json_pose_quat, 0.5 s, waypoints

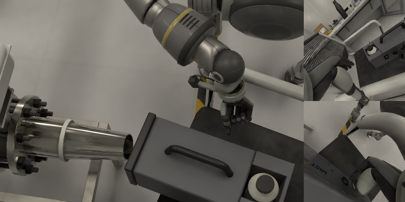R 603 -87 551, 77 3 -64, -62 32 -72, 0, tips 17 37 68, 14 41 105, 5 37 62, -8 34 56, -19 32 50. L 547 118 723, 0 0 -100, -100 0 0, 81, tips 13 10 103, 18 -89 104, 3 -89 105, -11 -90 102, -24 -88 86. Camera 1048 -122 1698, -40 -13 -91, -16 98 -7
{"right": {"position": [0.603, -0.087, 0.551], "rotation": [0.351, -0.533, 0.733, -0.236], "gripper": 0.000, "thumb": [0.017, 0.037, 0.068], "index": [0.014, 0.041, 0.105], "middle": [0.005, 0.037, 0.062], "ring": [-0.008, 0.034, 0.056], "little": [-0.019, 0.032, 0.050]}, "left": {"position": [0.547, 0.118, 0.723], "rotation": [0.000, 0.707, -0.707, 0.000], "gripper": 0.081, "thumb": [0.013, 0.010, 0.103], "index": [0.018, -0.089, 0.104], "middle": [0.003, -0.089, 0.105], "ring": [-0.011, -0.090, 0.102], "little": [-0.024, -0.088, 0.086]}}

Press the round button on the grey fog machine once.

{"right": {"position": [0.609, -0.083, 0.535], "rotation": [0.350, -0.529, 0.735, -0.237], "thumb": [0.018, 0.037, 0.068], "index": [0.014, 0.040, 0.105], "middle": [0.005, 0.036, 0.063]}, "left": {"position": [0.547, 0.117, 0.723]}}
